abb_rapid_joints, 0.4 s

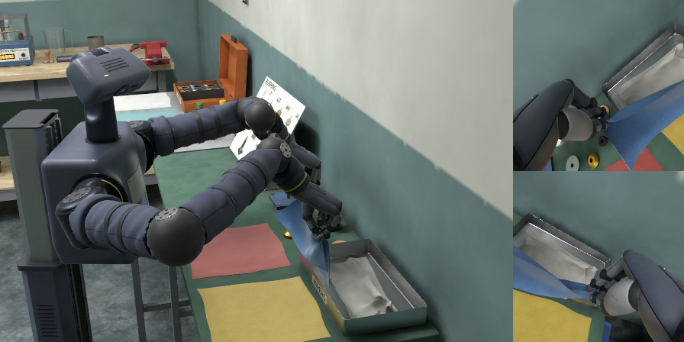R joints 110 48 -92 111 77 -75 59, 543 -154 190, -2 3 -100, 99 14 -1, 0, tips 15 41 123, 25 49 125, 5 41 121, -10 43 56, -22 42 51. L joints 96 28 -75 111 65 -102 86, 513 58 189, -1 -3 -100, -99 -14 2, 0, tips 17 -42 125, 25 -51 126, 6 -46 123, -10 -43 56, -22 -42 51. Torso joints 616. Base. Camera 479 -1404 843, -5 93 -37, 100 5 -2
T_ROB_R: MoveAbsJ [109.5,48.2,-92.4,111.3,77.1,-74.8,58.6], vmax, fine, tool0;
T_ROB_R: g_MoveTo 0.0;
T_ROB_R: Set_thumb [14.6,40.8,123.3];
T_ROB_R: Set_index [25.1,49.2,125.4];
T_ROB_R: Set_middle [5.4,41.4,121.2];
T_ROB_R: Set_ring [-9.9,43.1,56.1];
T_ROB_R: Set_little [-21.8,41.7,51.1];
T_ROB_L: MoveAbsJ [96.4,27.8,-75.4,111.4,65.0,-102.2,85.7], vmax, fine, tool0;
T_ROB_L: g_MoveTo 0.0;
T_ROB_L: Set_thumb [16.8,-41.6,125.0];
T_ROB_L: Set_index [25.3,-50.7,125.9];
T_ROB_L: Set_middle [5.7,-46.1,123.0];
T_ROB_L: Set_ring [-10.0,-42.6,55.8];
T_ROB_L: Set_little [-21.8,-41.8,50.9];
Set_torso [616.5];
Set_base [0.0,0.0,0.0];

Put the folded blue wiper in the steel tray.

T_ROB_R: MoveAbsJ [107.3,49.8,-92.0,102.9,80.7,-69.8,43.8], vmax, fine, tool0;
T_ROB_R: Set_thumb [21.3,80.1,99.3];
T_ROB_R: Set_index [15.9,26.7,113.9];
T_ROB_R: Set_middle [3.5,30.0,113.0];
T_ROB_R: Set_ring [-10.1,43.0,55.8];
T_ROB_R: Set_little [-21.2,41.0,51.7];
T_ROB_L: MoveAbsJ [100.0,20.8,-80.6,104.1,65.5,-101.6,91.9], vmax, fine, tool0;
T_ROB_L: Set_thumb [21.9,-85.7,97.7];
T_ROB_L: Set_index [16.2,-27.7,113.9];
T_ROB_L: Set_middle [3.7,-30.2,111.7];
T_ROB_L: Set_ring [-10.1,-42.7,55.7];
T_ROB_L: Set_little [-21.4,-41.6,51.2];
